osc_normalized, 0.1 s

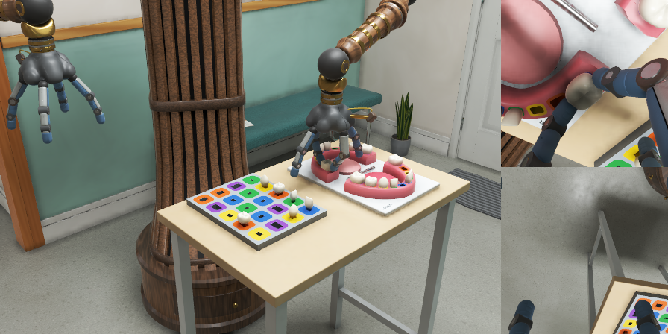R 556 -377 231, 0 0 -100, 0 100 0, 195, tips 0 -110 179, 109 0 179, 0 109 179, -109 0 179. L 569 340 62, 0 0 -100, 91 40 0, 30, tips 0 25 178, 116 0 177, 0 -25 178, -116 0 177. Base. Camera 1859 -44 689, -89 11 -43, 13 99 -2

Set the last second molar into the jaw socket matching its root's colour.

[0.002, 0.000, -0.001, 0.000, 0.000, 0.000, -1.00, 0.000, 0.000, 0.000, 0.000, 0.000, 0.000, 0.000, 0.000, 0.000, 0.000, 0.000, 0.000, 0.003, 0.000, 0.025, 0.000, 0.000, 0.000, 0.82, 0.000, 0.032, 0.016, 0.000, 0.000, 0.000, 0.000, -0.047, 0.022, 0.000, 0.000, 0.000, 0.000, 0.000, 0.000]
